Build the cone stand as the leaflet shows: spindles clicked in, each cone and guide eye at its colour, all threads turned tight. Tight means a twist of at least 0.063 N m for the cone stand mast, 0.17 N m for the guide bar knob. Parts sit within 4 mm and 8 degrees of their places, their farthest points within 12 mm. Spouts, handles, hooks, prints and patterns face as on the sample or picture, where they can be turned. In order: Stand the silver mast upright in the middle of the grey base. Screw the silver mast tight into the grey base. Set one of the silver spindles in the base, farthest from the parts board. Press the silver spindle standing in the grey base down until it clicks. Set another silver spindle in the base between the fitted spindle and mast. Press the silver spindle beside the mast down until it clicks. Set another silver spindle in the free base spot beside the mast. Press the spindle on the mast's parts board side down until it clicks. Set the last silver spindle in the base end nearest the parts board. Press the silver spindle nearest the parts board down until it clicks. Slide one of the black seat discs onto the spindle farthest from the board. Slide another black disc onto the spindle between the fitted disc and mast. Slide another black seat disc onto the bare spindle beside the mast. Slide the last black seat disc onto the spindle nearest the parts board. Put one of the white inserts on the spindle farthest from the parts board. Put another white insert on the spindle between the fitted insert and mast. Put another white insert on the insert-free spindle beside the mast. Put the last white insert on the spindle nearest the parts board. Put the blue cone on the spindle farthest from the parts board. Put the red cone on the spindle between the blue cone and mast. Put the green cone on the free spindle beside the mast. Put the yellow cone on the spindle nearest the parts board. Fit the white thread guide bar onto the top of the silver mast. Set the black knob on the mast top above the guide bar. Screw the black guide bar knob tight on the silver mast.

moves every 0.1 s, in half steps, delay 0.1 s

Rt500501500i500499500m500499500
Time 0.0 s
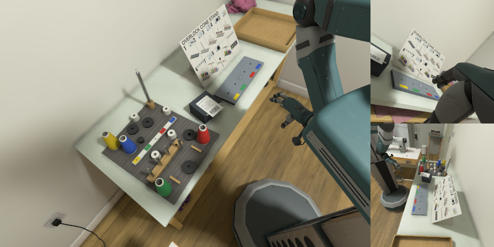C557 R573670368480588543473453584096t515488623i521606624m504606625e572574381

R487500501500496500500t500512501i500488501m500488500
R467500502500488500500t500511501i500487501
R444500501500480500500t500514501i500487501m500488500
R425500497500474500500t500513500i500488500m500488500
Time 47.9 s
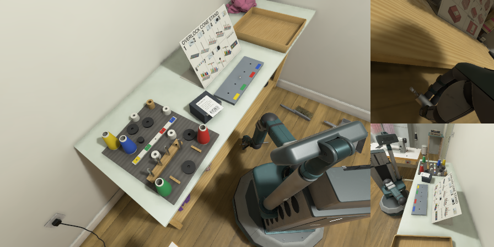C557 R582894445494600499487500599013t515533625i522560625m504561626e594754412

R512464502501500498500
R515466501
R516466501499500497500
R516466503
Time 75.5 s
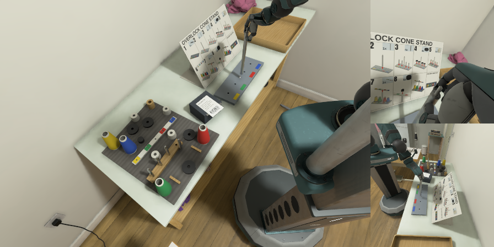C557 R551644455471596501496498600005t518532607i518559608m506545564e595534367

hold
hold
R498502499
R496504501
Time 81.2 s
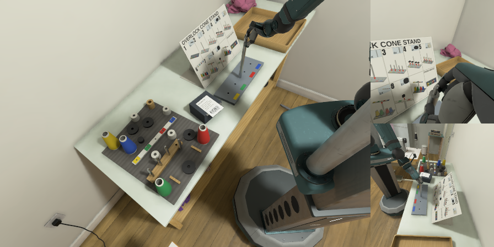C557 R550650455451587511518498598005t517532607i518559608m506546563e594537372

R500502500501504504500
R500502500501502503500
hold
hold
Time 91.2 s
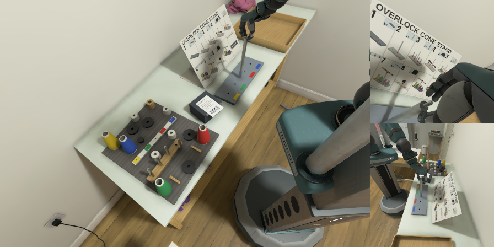C557 R551644458500600500460501592030t513523624i521568626m504569625e594536370

R475500481500494500500t503503500
R495502465500496500500t502504500
R516500465502500501500t501502500
R527498490502504501500
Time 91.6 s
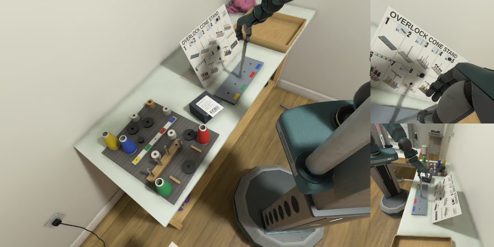C557 R548644452501600500456500590028t515525625i521568626m504569625e593535368

R528502510498506499500t500499500
R533502514498508499500
R528498516500506500500
R514498522500504500500i500499499
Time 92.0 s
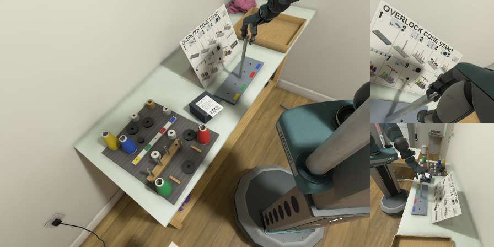C557 R554644454500600500461500592029t516525625i521570626m504569625e595534367

R494500517500500500500
R478498501500496500500
R477494492
R487496494500498500500
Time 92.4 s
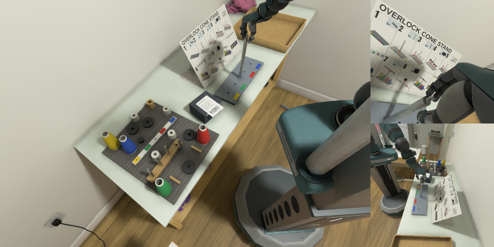C557 R553644456501600500460501592028t516525625i521568625m504569625e594535368

hold
hold
hold
R514500507500502500500
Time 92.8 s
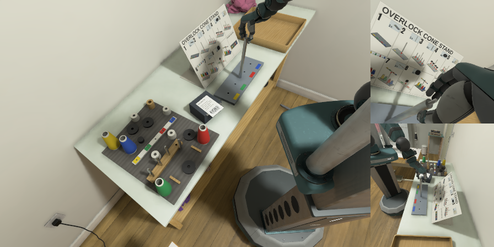C557 R551644455500600500459501591028t516525625i521568625m504569625e594535368

R525502515500506500500
R514504522
R497502522
R483500507500496500500
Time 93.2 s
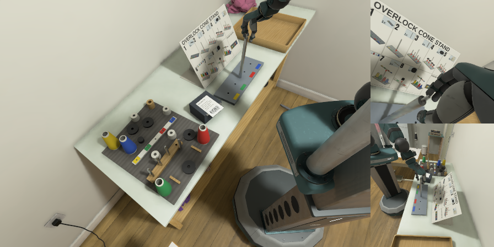C557 R554644458500600499462501592028t516525625i521568625m504569625e594536370

R474500489500494500500
R467500485502492501500t501501500
R465500484502492501500
R484500471t504505499
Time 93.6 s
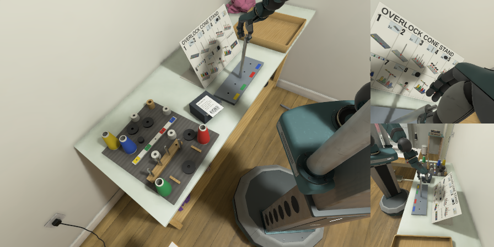C557 R549644457501600500458500591032t513521625i521568625m504569625e593536370

R509500456t502504499
R524498472500502500500t500501500
R528500499500506500500
R531502515498508499500
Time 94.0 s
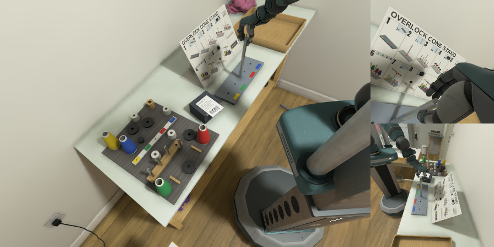C557 R550644451500600501457500590029t516526624i521568625m504572626e594534366

R532500517498508499500m500496499
R517498531m500498500
R493500544i500498500m500499500
R478502526500498500500m500501500
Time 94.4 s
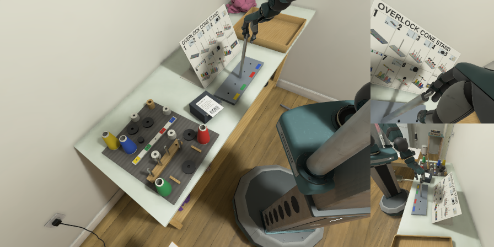C557 R554644457500600500461500592028t515525625i521569625m504568625e595535368

R472502497500494500500m500501500
R469498485502492501500
R467500485502494501500t505502500
R484502471500496500500t505504499
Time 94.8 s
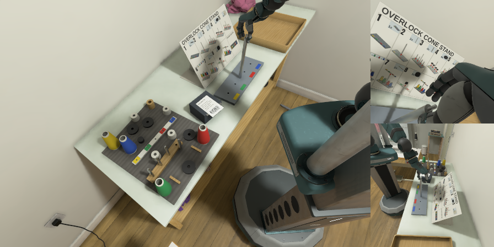C557 R549644457501600500458500591032t513521625i521568625m504569625e593537370

R509500456t503505499
R524498472500502500500t500501500
R528500499500506500500
R531502515500508500500
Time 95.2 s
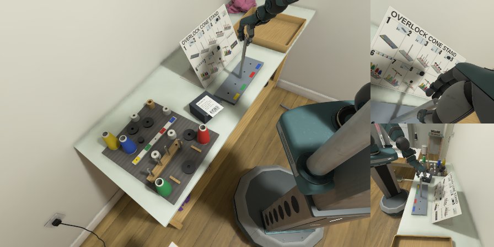C557 R550644451500600500457500590029t516526624i521568625m504572626e594534366

R532500517500508500500m500496499
R515498530m500498500
R493500544
R478502526500498500500m500501500
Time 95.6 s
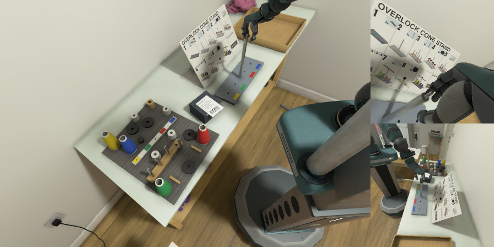C557 R554644457500600500461500592028t516525625i521569625m504568625e595535368

R473502497500496500500m500501500
R469498485500494500500
R465500484500492500500
R483500471t504504499
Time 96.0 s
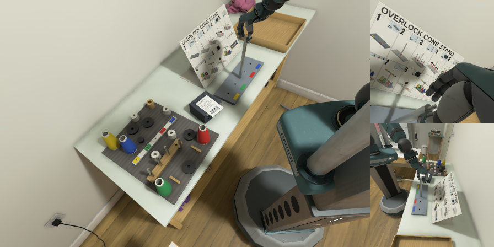C557 R549644457500600500458501591032t513521625i521568625m504569625e593537370

R509500456t503505499
R524498472502502501500t501501500
R528500499500506500500t499500500
R531502515498508499500t499499500
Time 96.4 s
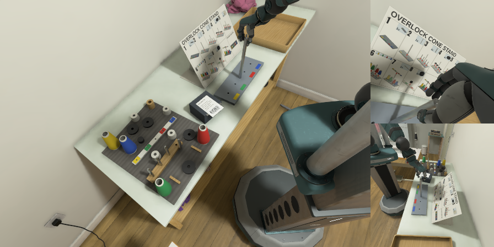C557 R550644451500600501457499590029t516526624i521568625m504572626e594534366

R532500517500508500500m500496499
R517498531
R495500545m500499500
R478502528498498499500
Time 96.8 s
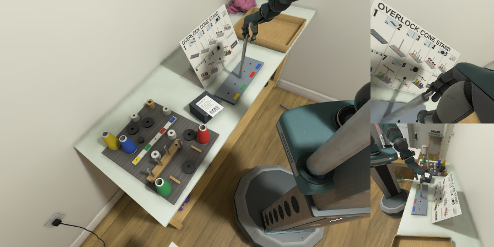C557 R554644457500600500461500592028t515525624i521569625m504568625e595535368

R472500497500494500500m500501500
R468498483502492501500
R467498485500494500500
R484500473500496500500t504505500
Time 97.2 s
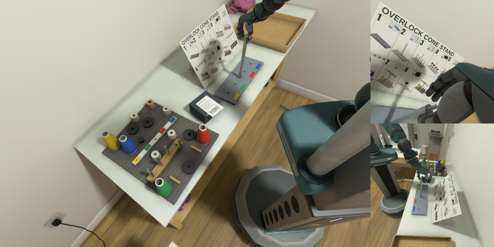C557 R549645457500600500458500591032t513522624i521568625m504569625e593537370

R509500456
R525498470500502500500t501501500
R528498499500506500500t500499500
R531502515500508500500t499499500
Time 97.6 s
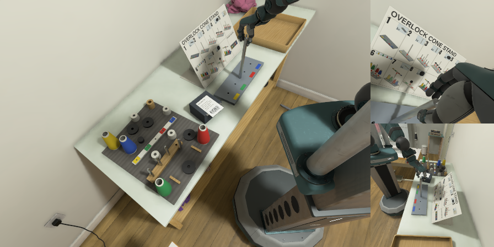C557 R550644451500600500457500590029t516526624i521568625m505572626e594534366

R532502517500508500500m499496499
R515498530
R493500544m500499500
R478502526500498500500
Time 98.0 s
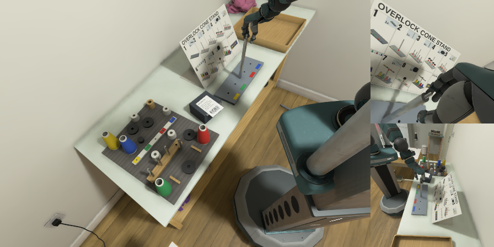C557 R554644457500600500461500592028t515525624i521569625m504568625e595535368

R473500497500494500500
R469498485500492500500
R467500485500494500500t505502500
R484500471500496500500t505505500
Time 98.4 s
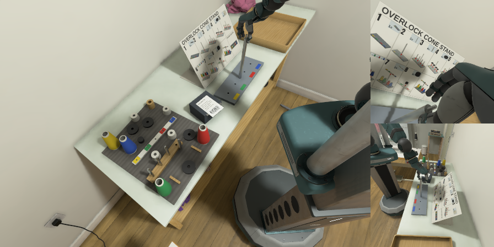C557 R549645457501600500458501591032t512521625i521568625m504568625e593537370

R509500456t503504500
R524498472502502501500t500501500
R527498501500506500500
R532502513498508499500
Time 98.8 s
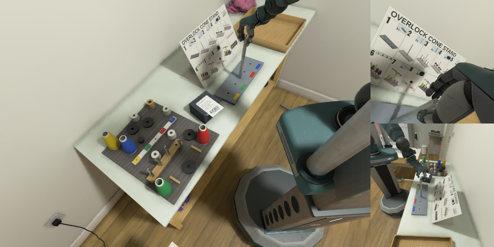C557 R550644451500600501457500590028t516526625i521568625m504571626e594534366

R533500514500508500500
R521498518
R502500524500502500500
R485498514500498500500
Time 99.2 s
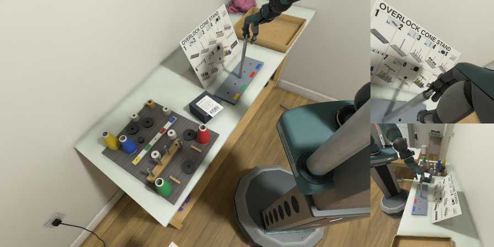C557 R555644455500600500461500592028t515525625i521569625m504568625e595534367

R476494496500494500500
R482492490500496500500
hold
hold
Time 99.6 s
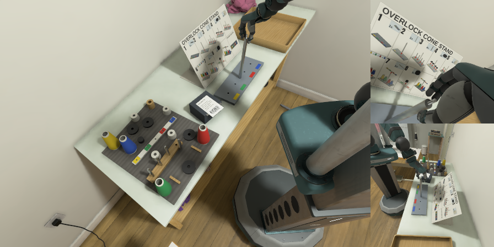C557 R551643455500600500459500591028t515525625i521568625m504568625e594535368

hold
R513504506500502500500
R524506517500506500500
R515506524
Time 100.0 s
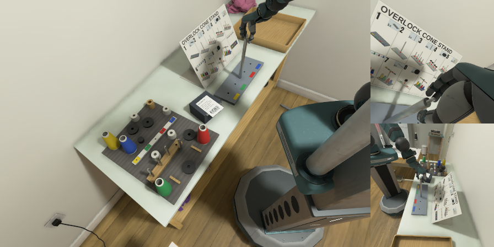C557 R553644456500600500460500592028t515525625i521568625m504568625e594535368

R497502522
R482500504500496500500
R474500489500494500500
R467500485500492500500
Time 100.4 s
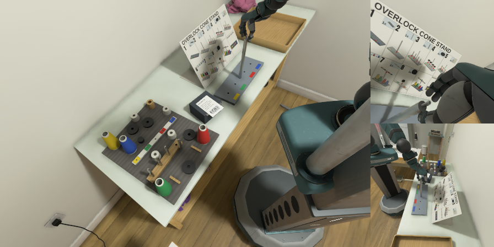C557 R552645459500600500460500592028t512525624i521568625m504568625e594537371

R465500484500494500500t505501500
R483498471500496500500t506504500
R509500456t504504499
R524498472502502501500t501501500
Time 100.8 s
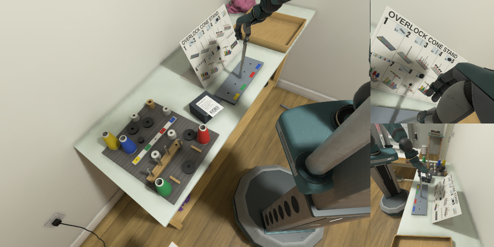C557 R547645453501600500456501590028t516525625i521568625m504568625e592536369

R530498500500506500500t499500500
R531502515498508499500
R532502517500508500500
R517500531
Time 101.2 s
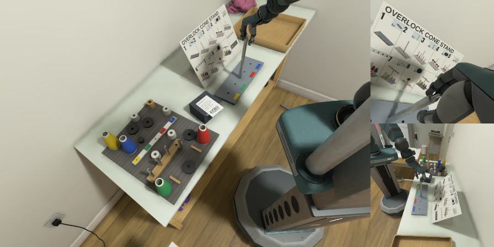C557 R552645453500600500459500591029t516525624i521569625m504569626e595534367

R493500544
R478500526500498500500
R473500497500494500500
R469498485500492500500
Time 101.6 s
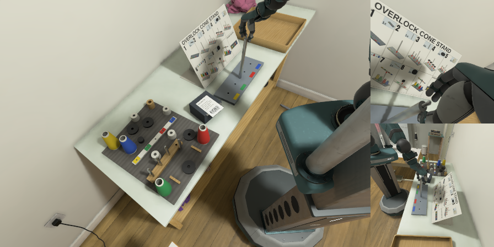C557 R552645459500600500460500592029t512524624i521568625m504568625e594537371

R465500484500494500500t505502500
R483500471500496500500t505505500
R509500456t503504499
R524498472500502500500t500501500
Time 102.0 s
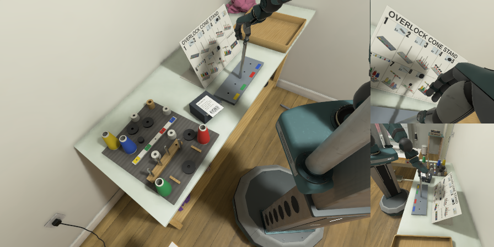C557 R547645453501600500456500590028t516525625i521568625m504568625e592536369

R528498499500506500500
R531502515500508500500
R535500514500508500500
R521498518
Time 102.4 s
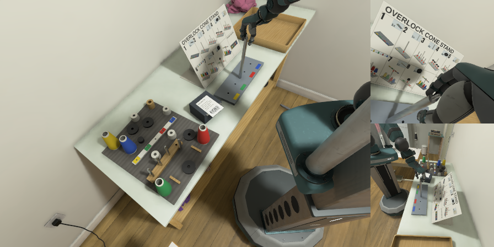C557 R553645453500600500460500592029t516525625i522570626m504569625e595534367

R503500522
R485498514500498500500
R476494496500496500500
R482494492500496500500
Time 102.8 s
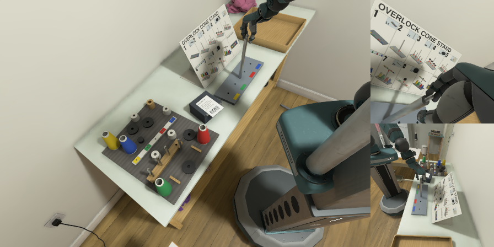C557 R553644456500600500460500592028t516525625i521568625m504568625e594535369

R495496496
R500500500
hold
hold
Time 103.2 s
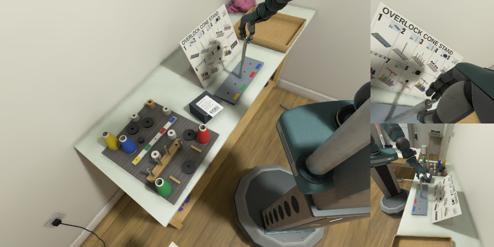C557 R551644455500600500459500591028t516525625i521568625m504568625e594535368

R499508497501494496500
R497516497504488493500
R497512497505484491500
R499504497506480487500
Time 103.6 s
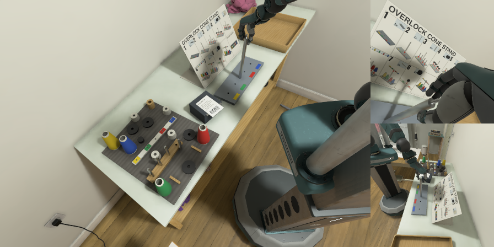C557 R551646455504600502454500589028t516525625i521568625m504568625e593535369

R499500497509478486500
R497500497509476486500
R497500497509476486500
R499500496511478487500
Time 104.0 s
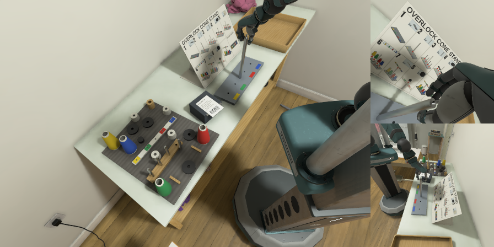C557 R551646454513599510439500580028t516525625i521568625m504568625e593536368

R499500496510480489500
R499500497510482491500t500506500i500495500m500495500
R500502500507486492500
R500502500506490494500t500506500i500495500m500495500
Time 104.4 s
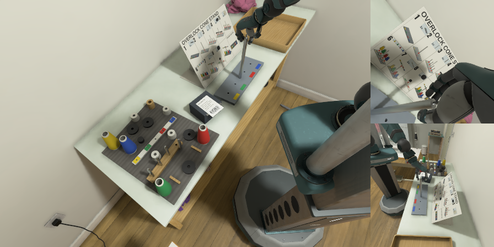C557 R551646454519596519428500570023t516528625i521566625m504566625e593535368

Rt500505500i500495500m500495500
Rt499505500i500495500m500495500
Rt499505500i500495500m500495500
Rt500500499i500494500m500495500
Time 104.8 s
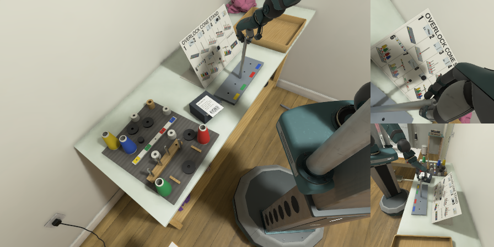C557 R551646454520595522426500567012t515533625i521560626m504560626e593535367

Rt500505498i500497499m500499499
Rt501514496i499493497m500497498
R501500498t502522493i499488495m500495497
Rt502524491i499486494m500493497
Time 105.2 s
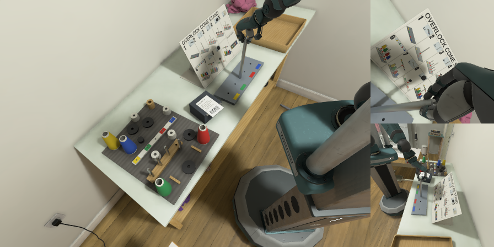C557 R551646454520595522426500568009t515534624i521559625m504558625e593535367

R500498500497506503500i499485494
R501498503494512506500
R501498504490518509500m501492497
R501498504489522513500
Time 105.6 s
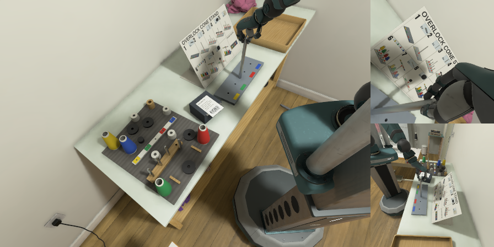C557 R551646454518597517430500572007t515536624i522558625m504558625e593535368

R503498503489524513500
R503498503488524515500
R503498503488526515500
R503498503490526516500
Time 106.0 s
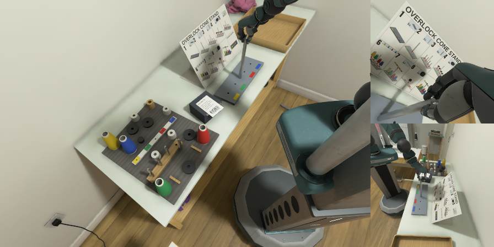C557 R551646454510599506445500583007t514535624i522558625m504558625e593535368

R501498503492526516500
R501498503492526516500t505522492i498487495
R504498501492526516500
R504498501494526517500t507523491
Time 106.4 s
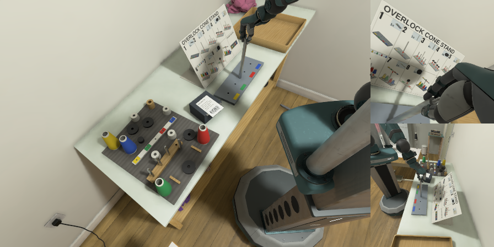C557 R551646454498600499462500592007t513535624i521557625m504558625e593536369

R504498501494526517500
R504498501494526519500
R502498501495526520500
R503498499497526520500
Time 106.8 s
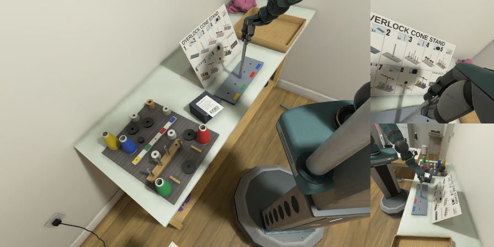C557 R551646455485599497481500598008t514535624i521558625m504558625e594535369

R504500499498522518500
R503500499499520516500
R503500499500516513500
R503500499499512510500t509522492m500491496
